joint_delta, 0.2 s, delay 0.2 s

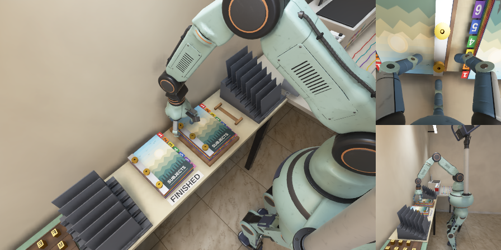R joints -16 42 102 -2 31 -46, 483 139 71, 1 0 -100, 45 90 0, 73, tips 0 -44 147, 39 22 147, -38 23 147. Torso joints 316. Base. Camera 59 434 803, 45 -35 -82, -68 -73 -6

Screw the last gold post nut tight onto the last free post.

R500485502501512499501t500500500i500500500m499501500 B500500500
